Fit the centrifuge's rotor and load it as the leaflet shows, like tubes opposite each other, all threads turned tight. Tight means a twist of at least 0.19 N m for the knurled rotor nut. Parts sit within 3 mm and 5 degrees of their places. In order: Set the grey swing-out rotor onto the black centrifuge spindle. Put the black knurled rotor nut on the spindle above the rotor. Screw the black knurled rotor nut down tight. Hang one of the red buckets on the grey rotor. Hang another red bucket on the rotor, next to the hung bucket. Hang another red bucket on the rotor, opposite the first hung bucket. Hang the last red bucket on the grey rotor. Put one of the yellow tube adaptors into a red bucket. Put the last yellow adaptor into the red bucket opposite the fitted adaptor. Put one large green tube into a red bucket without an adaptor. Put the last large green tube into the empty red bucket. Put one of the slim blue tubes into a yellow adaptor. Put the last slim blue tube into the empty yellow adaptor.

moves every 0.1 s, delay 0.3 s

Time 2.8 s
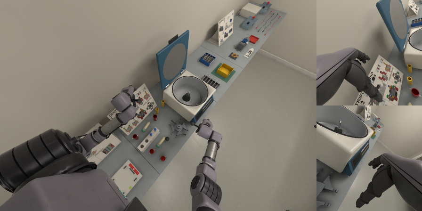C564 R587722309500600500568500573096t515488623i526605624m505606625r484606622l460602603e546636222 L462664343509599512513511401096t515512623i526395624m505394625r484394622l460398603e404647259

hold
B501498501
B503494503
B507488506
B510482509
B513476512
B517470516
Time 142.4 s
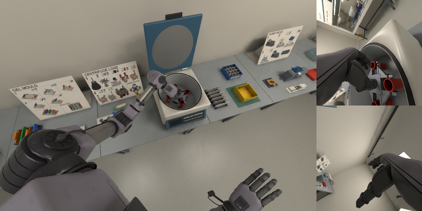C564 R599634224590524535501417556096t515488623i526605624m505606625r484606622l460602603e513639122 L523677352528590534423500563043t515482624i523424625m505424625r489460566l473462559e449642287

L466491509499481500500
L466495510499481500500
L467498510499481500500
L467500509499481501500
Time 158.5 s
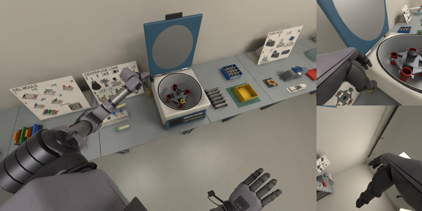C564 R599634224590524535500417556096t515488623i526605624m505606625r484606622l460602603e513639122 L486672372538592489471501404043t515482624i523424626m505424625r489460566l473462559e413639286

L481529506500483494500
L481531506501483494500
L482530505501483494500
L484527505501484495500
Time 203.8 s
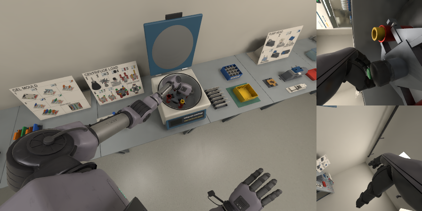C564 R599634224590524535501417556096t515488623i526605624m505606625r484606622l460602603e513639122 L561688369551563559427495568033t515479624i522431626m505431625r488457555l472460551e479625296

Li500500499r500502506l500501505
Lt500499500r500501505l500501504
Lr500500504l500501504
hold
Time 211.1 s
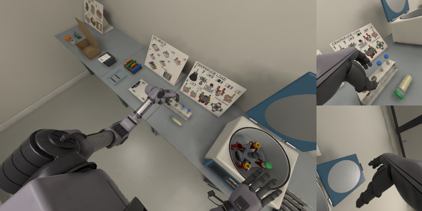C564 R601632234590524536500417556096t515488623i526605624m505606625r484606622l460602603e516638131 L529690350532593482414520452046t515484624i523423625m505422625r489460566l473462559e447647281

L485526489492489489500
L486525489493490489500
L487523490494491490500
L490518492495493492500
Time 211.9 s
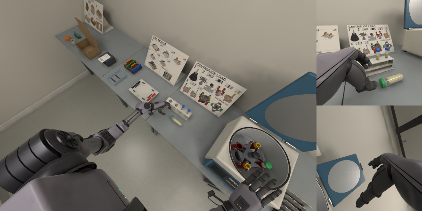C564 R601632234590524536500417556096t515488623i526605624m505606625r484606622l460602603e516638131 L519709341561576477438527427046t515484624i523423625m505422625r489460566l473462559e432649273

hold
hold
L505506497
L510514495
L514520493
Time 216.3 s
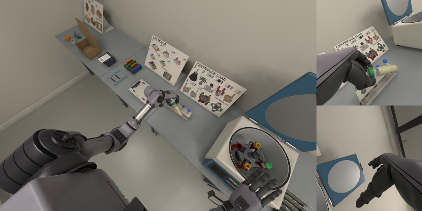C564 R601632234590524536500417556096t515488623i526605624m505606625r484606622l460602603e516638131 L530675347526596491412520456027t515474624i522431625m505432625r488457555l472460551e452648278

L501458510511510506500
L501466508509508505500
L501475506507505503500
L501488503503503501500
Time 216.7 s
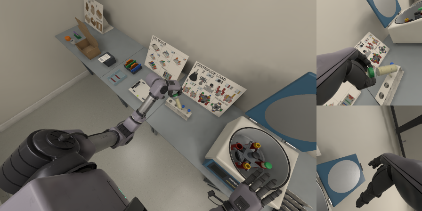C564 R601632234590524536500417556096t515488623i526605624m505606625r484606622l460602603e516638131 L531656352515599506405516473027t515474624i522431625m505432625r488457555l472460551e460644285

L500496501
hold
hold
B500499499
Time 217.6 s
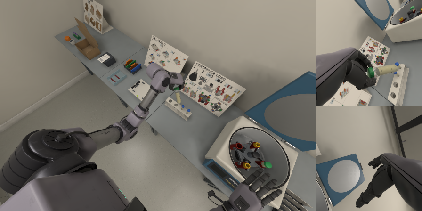C565 R596635227591524534502417555096t515488623i526605624m505606625r484606622l460602603e509640124 L529649349512598513402514484027t515474624i522431625m505432625r488457555l472460551e461645283

B493446432
B493443428
B493442426
B492443428
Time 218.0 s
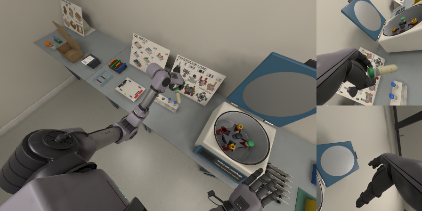C565 R604635219592524531503417556096t515488623i526605624m505606625r484606622l460602603e513641117 L540650343513598512402515486028t515474624i522431625m505432625r488457555l472460551e473645278

B493448433
B494454441
B496461451
B497472464
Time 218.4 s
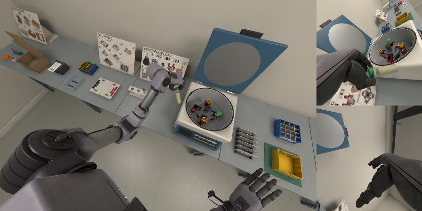C564 R606636221592524530503417556096t515488623i526605624m505606625r484606622l460602603e514641121 L543650346513598512402514487028t515474624i522431625m505432626r488457555l472460551e474645282

B498484479
hold
hold
hold
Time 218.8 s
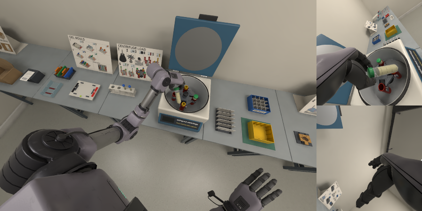C565 R600634227591524534501417556096t515488623i526605624m505606625r484606622l460602603e512640126 L532649349512598512402514483028t515474624i522431625m505432626r488457555l472460551e462644284

L500500500500500500500
hold
hold
L500502503503502501500
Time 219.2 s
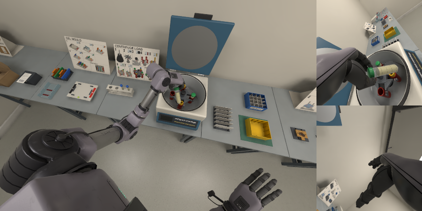C565 R599634229590524535500417556096t515488623i526605624m505606625r484606622l460602603e512639127 L529648350512598513403514482028t515474624i522431625m505432626r488457555l472460551e460643284

L500504505507505502500
L501505508510508503500
L501506510512510504500
L500507511513510503500
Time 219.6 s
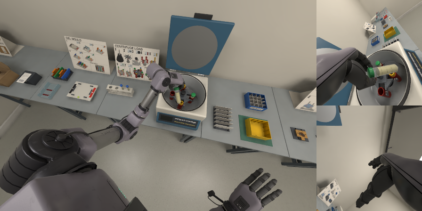C565 R599634229590524535501417556096t515488623i526605624m505606625r484606622l460602603e512639127 L529649351511598516402514484028t515474624i522431625m505432626r488457555l472460551e461643284

L500508510514510503500
L500508510514510502500t502487497
L500508510514510501500t502488497
L499508510514511501500
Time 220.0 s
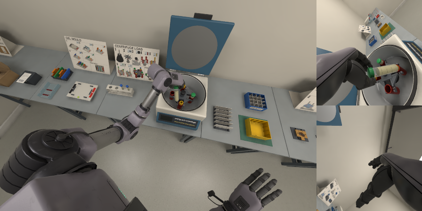C565 R599634229590524535500417556096t515488623i526605624m505606625r484606622l460602603e512639127 L529651355510595529401511499028t515474624i522431625m505432626r488457555l472460551e461643284

L499508510513511500500t501488497
L500508511513511499500
L499508511514511499500
L499508510514511499500t500488497
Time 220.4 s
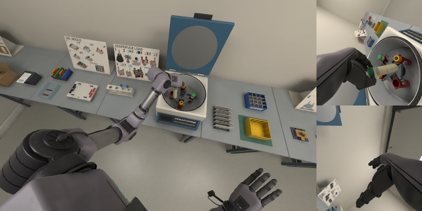C565 R599634229590524535501417556096t515488623i526605624m505606625r484606622l460602603e512639127 L529655361515586549402506518028t516474624i522431625m505432626r488457555l472460551e458644283

L499508510513510498500
L499508510512510497500
L498509509511509497500
L499513506507506498500
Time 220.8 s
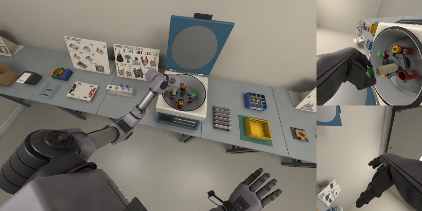C565 R599634229590524535501417556096t515488623i526605624m505606625r484606622l460602603e512639127 L530658366525575562406502535028t516474624i522431625m505432626r488457555l472460551e452645284

L500514503504504499500
L500509501
hold
L500500500
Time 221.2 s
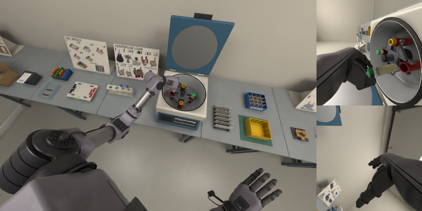C565 R599634229590524535501417556096t515488623i526605624m505606625r484606622l460602603e512639127 L530662369535565568411500545028t516474624i522431625m505432626r488457555l472460551e448645285

hold
hold
L500501501
L500502501500500501500
L500503502501500502500
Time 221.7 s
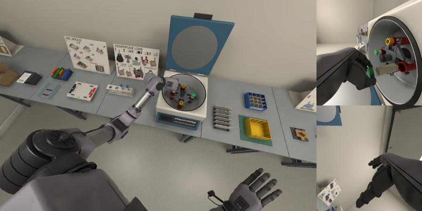C565 R599634229590524535500417556096t515488623i526605624m505606625r484606622l460602603e512639127 L529664370535564568411500546028t516474624i522431625m505432626r488457555l472460551e448645285

L500504502501500503500
L500505502
L500505501
L500505500
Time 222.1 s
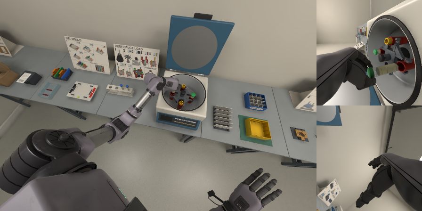C565 R599634229590524535500417556096t515488623i526605624m505606625r484606622l460602603e512639127 L529665370534564568411498546028t516474624i522431625m505432626r488457555l472460551e448645285

L500506499
L500505500
hold
hold
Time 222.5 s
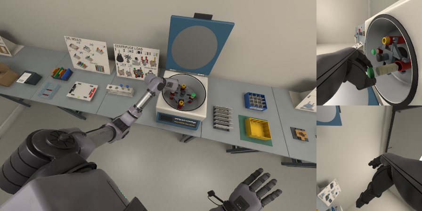C565 R599634229590524535501417556096t515488623i526605624m505606625r484606622l460602603e512639127 L529668371533565568412497546028t516474624i522431625m505432626r488457555l472460551e449645285

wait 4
L499499500
hold
hold
hold
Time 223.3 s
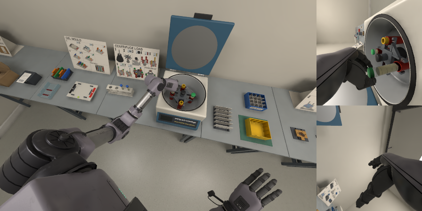C565 R599634229590524535500417556096t515488623i526605624m505606625r484606622l460602603e512639127 L529668371533565568412497546028t516474624i522431625m505432626r488457555l472460551e449645285

L501507500
L501515500
L500521499t499488497
L500523499501500500500
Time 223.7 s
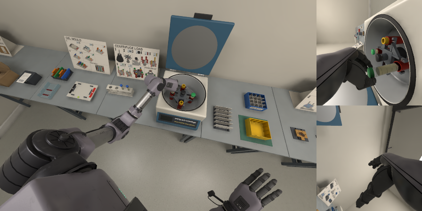C565 R599634229590524535500417556096t515488623i526605624m505606625r484606622l460602603e512639127 L529669371533565569411497546028t516474624i522431625m505432626r488457555l472460551e449645285

L500523499
L500524500
L500520500
L500518500
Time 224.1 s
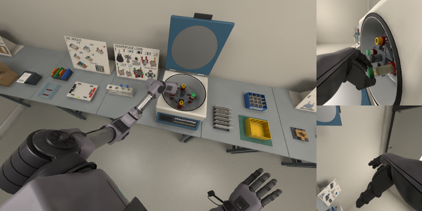C565 R599634229590524535501417556096t515488623i526605624m505606625r484606622l460602603e512639127 L529678370533564569412496546028t515474624i522431625m505432626r488457555l472460551e449646283

L500513500
L500509500
L500504500
L500502500
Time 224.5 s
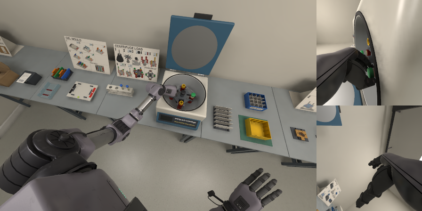C565 R599634229590524535501417556096t515488623i526605624m505606625r484606622l460602603e512639127 L529686370533564569411496546028t514474624i522431625m505432626r488457555l472460551e450646283

hold
Lt502488497i500506498
Lt502491498i500505499m500505498
Lt500497500i500501500m500502500
Lt499500500i500499500m500499500
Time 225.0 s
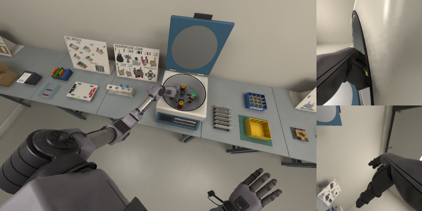C565 R599634229590524535500417556096t515488623i526605624m505606625r484606622l460602603e512639127 L529687370533564569412496546028t514474624i522431625m505432626r488457555l472460551e450646283

Lt499500500
Lt500500499i500499500m500499500
Lt500501500i500499500m500499500
Lt500503500i500497500m500497500
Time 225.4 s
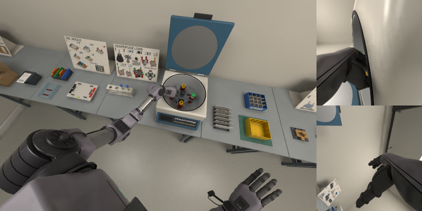C565 R599634229590524535500417556096t515488623i526605624m505606625r484606622l460602603e512639127 L529687370533564569412496546030t514476624i522431625m505431626r488457555l472460551e450646283

Lt500504500i500496500m500496500
Lt500502500i500498500r500501503l500501502
Lt501501500r500502506l501502505
Lm500500499r500502508l501502506
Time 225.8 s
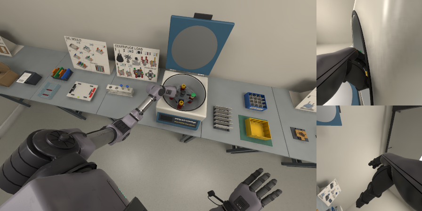C565 R599634229590524535501417556096t515488623i526605624m505606625r484606622l460602603e512639127 L529688370533564569412496546034t514478624i523428625m505429626r488457555l472460551e450646283

Ll500501505
Lr500501504l500501503
Ll500500502
Lr500500502
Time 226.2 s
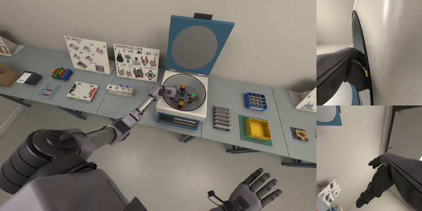C565 R599634229590524535500417556096t515488623i526605624m505606625r484606622l460602603e512639127 L529688371533564569412496546038t515480624i523427625m505427625r489459562l473462556e450646283

L500499500t500502500i500499500m500498500l500500501
L500492500
L498483500t500499500i500501500m500501500
L492473501499497500500t501495500i500503500m500503500
L485468503499493500500t500499500i500501500m500501500
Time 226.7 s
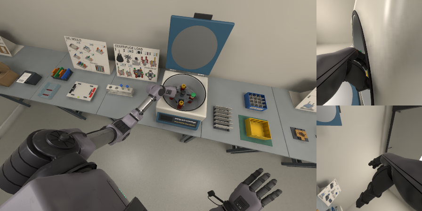C565 R599634229590524535500417556096t515488623i526605624m505606625r484606622l460602603e512639127 L529686370533564569411496546040t515481624i523426625m505425625r489460566l473462559e450646283

L473472505499488500500t500497500i500502500m500501500
L464480506499484500500t500501500i500499500
L459488507499482500500
L458492508499481500500i500499500
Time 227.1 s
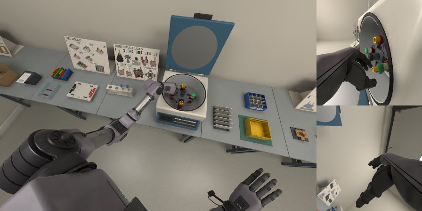C565 R599634229590524535500417556096t515488623i526605624m505606625r484606622l460602603e512639127 L525675371529565571408497540035t515478624i523428625m505427625r489460566l473462559e447647282

L459495508499482500500
L460498507499482500500
L459504507499482499500
L459509508499482499500
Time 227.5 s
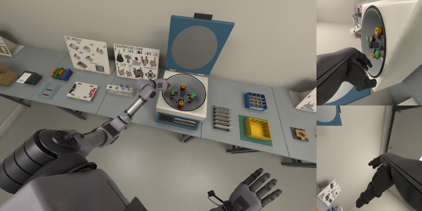C565 R599634229590524535500417556096t515488623i526605624m505606625r484606622l460602603e512639127 L504670375507567574401497512036t515479624i523427625m505428625r489460566l473462559e432648278

L458513508499481500500
L459514508500482500500
L458515508500482500500
L457515508499481500500
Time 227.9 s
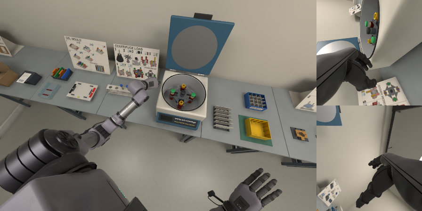C565 R599634229590524535500417556096t515488623i526605624m505606625r484606622l460602603e512639127 L486673378488568572401498485036t515479624i523427625m505428625r489460566l473462559e422647276

L459514509499481499500
L459515509499482499500
L458515509500482499500
L459514508500482499500
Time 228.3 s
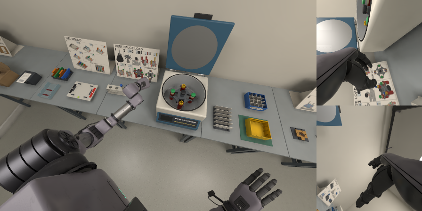C565 R599634229590524535500417556096t515488623i526605624m505606625r484606622l460602603e512639127 L469679381472569567408499462036t515479624i523427625m505428625r489460566l473462559e415646275

L460514508500482499500
L464512508500484499500
L472510506499487500500
L480507504499491500500
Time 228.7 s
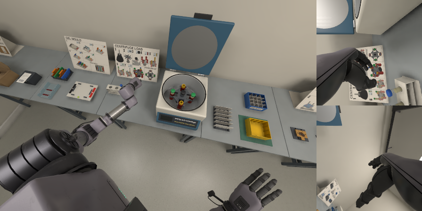C565 R599634229590524535500417556096t515488623i526605624m505606625r484606622l460602603e512639127 L451685385457570556421500439036t515479624i523427625m505428625r489460566l473462559e409643276

L490503502
hold
hold
hold
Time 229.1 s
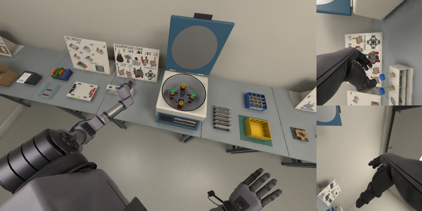C565 R599634229590524535500417556096t515488623i526605624m505606625r484606622l460602603e512639127 L439689387448571548432500427036t515479624i523427625m505428625r489460566l473462559e406641278

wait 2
L497508503
L494516506
L491523508501499500500
L490525510t500499500i500502500m500501500
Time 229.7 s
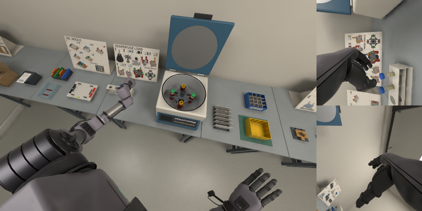C565 R599634229590524535500417556096t515488623i526605624m505606625r484606622l460602603e512639127 L439689387448571548432500427036t515479624i523427625m505428625r489460566l473462559e406642278

L491522509t500498500i500501500
L493516506t500492499i500504499m500504499r500500499l500500499
L496510503t500498500i500502500m500502500r500501500l500500501
Lt500495499i500503499m500503499r500500499l500500499
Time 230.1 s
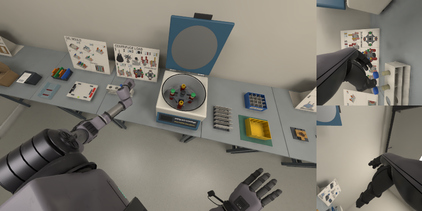C565 R599634229590524535501417556096t515488623i526605624m505606625r484606622l460602603e512639127 L435699390448571548433500426035t515478624i523428625m505428625r489460566l473462559e411642281

Lt500503501i500500501m500499501r500500501l500500501
Lt500501501m500500501
Lt500498501i500503501m500503501
Lt500495500i499506500m500505500
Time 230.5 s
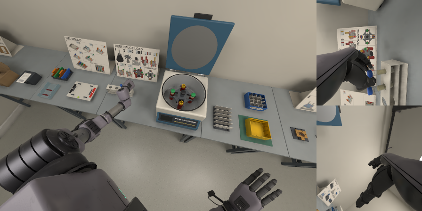C565 R599634229590524535501417556096t515488623i526605624m505606625r484606622l460602603e512639127 L434702392448571548433501426029t515474624i522431625m505431625r489460566l473462559e412643281

Lt500494500i499507500m500506500
Lt500495500i499507500m500505500
Lt500496500i499507500m500505500
Lt500499499i500503499m500501499
Lt501491497i500505498m500503498r500500499l500500499
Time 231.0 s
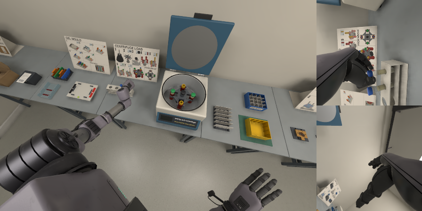C565 R599634229590524535500417556096t515488623i526605624m505606625r484606622l460602603e512639127 L434702392448571548433500426018t515470625i522437626m505436626r489460566l473462560e412643281

Lt502483494i499507497m500506497r500500497l500500497
Lt502478493i499510497m500509497
Lt502480493i499510496r500500497l500500497
Lt502481494m500509496r500500497l500500498
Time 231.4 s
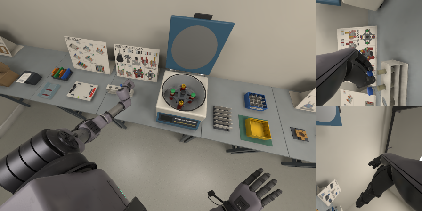C565 R599634229590524535500417556096t515488623i526605624m505606625r484606622l460602603e512639127 L434702392448571548433500426015t515469624i522440626m505438625r489460566l473462559e412643281

Lr500500497l500500498
Lr500500497l500500498
hold
L500498500r500499497l500499498
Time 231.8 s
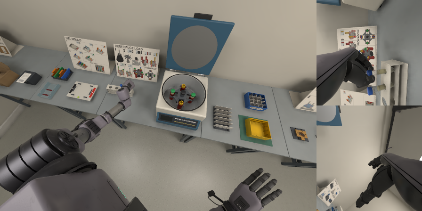C565 R599634229590524535500417556096t515488623i526605624m505606625r484606622l460602603e512639127 L434702392448571548433500426013t515468624i522440625m505438625r489460562l473462556e412643281

L500491500
L500483500
L500475501r500499498l500499498
L501469501500501500500
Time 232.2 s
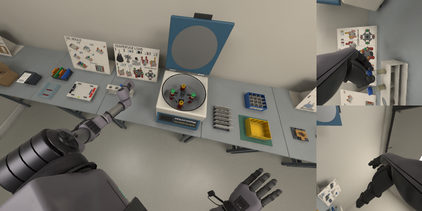C565 R599634229590524535500417556096t515488623i526605624m505606625r484606622l460602603e512639127 L434702391448571548433500426013t515468624i522440625m505438625r488459558l473462553e411642281

L509464500500503500500
L519462498500506500500
L532466497500510500500
L541472497500513500500
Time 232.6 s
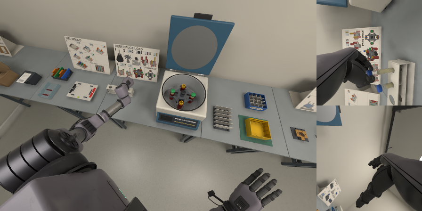C565 R599634229590524535500417556096t515488623i526605624m505606625r484606622l460602603e512639127 L434690392448571549432500427013t515468624i522440625m505438625r488458556l472461551e404639282

L545476497500514500500
L546475497500515500500
L544476497500515500500
L544475497500515500500
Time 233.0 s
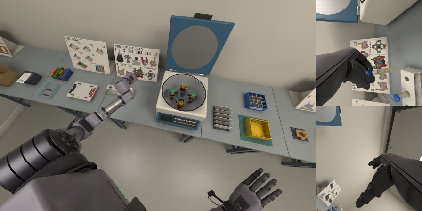C565 R599634229590524535501417556096t515488623i526605624m505606625r484606622l460602603e512639127 L449676391457571556421501439013t515468624i522440625m505438625r488458556l472461551e407640283

L546475497500515500500
L544475497500514500500
L544475497499514500500
L545475497499515500500
